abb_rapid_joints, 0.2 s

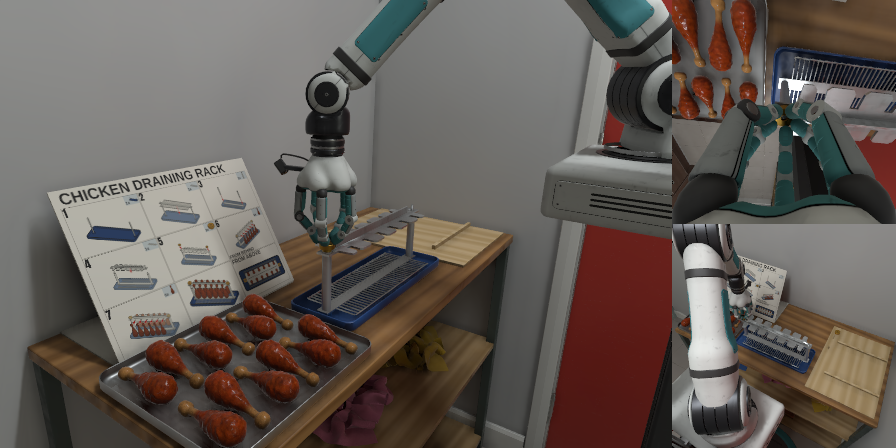R joints -35 36 102 1 42 169, 500 313 948, 0 1 -100, -70 -71 0, 17, tips 0 -17 147, 16 -5 147, 10 14 147, -8 15 146, -16 -5 147. Torso joints 745. Base. Camera -10 964 1234, 57 -76 -30, -80 -60 2
MoveAbsJ [-35.1,36.1,101.9,0.7,42.0,169.4], vmax, fine, tool0;
g_MoveTo 17.5;
Set_thumb [0.0,-16.5,146.7];
Set_index [15.9,-5.2,146.8];
Set_middle [9.8,13.5,146.6];
Set_ring [-8.0,15.0,146.4];
Set_little [-16.2,-5.1,146.7];
Set_torso [745.2];
Set_base [0.0,0.0,0.0];

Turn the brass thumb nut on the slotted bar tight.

MoveAbsJ [-35.2,36.5,102.1,0.5,41.2,169.8], vmax, fine, tool0;
g_MoveTo 23.2;
Set_thumb [0.0,-16.5,146.2];
Set_middle [9.7,13.8,146.3];
Set_ring [-17.0,19.0,150.4];
Set_little [-15.8,-5.1,146.5];
Set_base [-0.1,0.1,0.0];
